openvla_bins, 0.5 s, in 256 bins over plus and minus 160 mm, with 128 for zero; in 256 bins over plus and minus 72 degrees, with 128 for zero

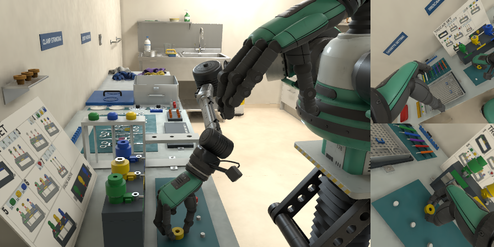R -20 247 709, -2 95 31, -90 12 -43, 24, tips 14 23 125, 24 61 126, 6 62 126, -10 40 66, -21 39 59. L 109 -24 405, -2 95 32, 99 -2 11, 96, tips 15 12 123, 21 -106 124, 4 -106 125, -13 -107 122, -28 -104 102. Base. Camera 483, 2 -95 -32

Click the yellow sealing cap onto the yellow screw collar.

128 126 127 128 128 128 9 130 139 125 127 123 126 128 126 126 128 128 124 129 128 125 128 128 128 128 128 128 255 128 128 128 128 128 128 128 128 128 128 128 128 128 128 128 128 128 128
